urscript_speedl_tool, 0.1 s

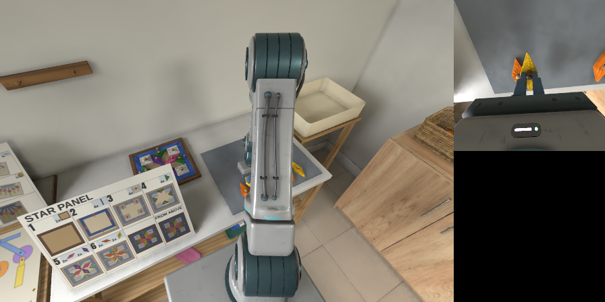R 100 730 488, 1 100 0, 91 -1 42, 12. Base. Camera 798, 0 75 66, 100 0 0

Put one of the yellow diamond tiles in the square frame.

speedl(in_tool([0.127, -0.199, -0.022, -0.01, 0.01, 0.19]), a=5)
rq_move(254)
set_base([0.000, 0.000, 0.00])
